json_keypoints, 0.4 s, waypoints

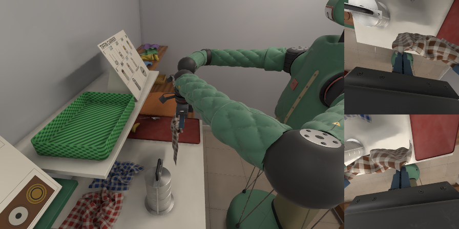R 677 0 342, 0 0 -100, 0 -100 0, 2. L 678 173 341, 0 -1 -100, 0 -100 1, 2. Base. Camera 653 843 827, 9 -84 -54, -99 -12 2
{"right": {"points": [676.7, 0.4, 461.5, 676.7, 11.4, 341.5, 676.6, -10.7, 341.5]}, "left": {"points": [678.5, 173.6, 461.3, 678.1, 162.1, 341.4, 678.1, 183.7, 341.3]}, "base": [0.0, 0.0, 0.000]}

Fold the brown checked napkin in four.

{"right": {"points": [636.6, -4.1, 451.2, 636.6, 6.5, 331.2, 636.5, -14.7, 331.2]}, "left": {"points": [638.0, 177.1, 450.8, 637.6, 166.2, 330.9, 637.7, 186.9, 330.8]}}
